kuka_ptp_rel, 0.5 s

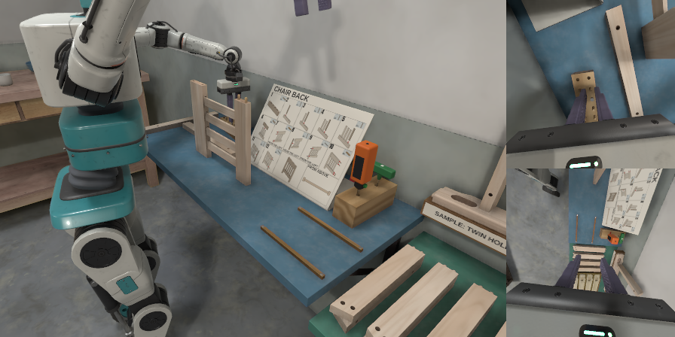R joints 152 41 -118 72 -64 114 -79, 447 -351 540, 17 -14 -98, 96 23 14, 48. L joints 87 49 -101 82 -90 77 -52, 522 320 84, 0 0 -100, -100 -8 0, 20. Torso joints 399. Base. Camera 97 -910 563, 34 81 -49, 92 -38 1

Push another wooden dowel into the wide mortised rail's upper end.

R: PTP_REL {A1 0.04, A2 0.04, A3 0.01, A4 0.05, A5 0.00, A6 0.01, A7 0.02}
L: PTP_REL {A1 -1.99, A2 -0.73, A3 -0.39, A4 -1.05, A5 -0.86, A6 -2.04, A7 -0.07}
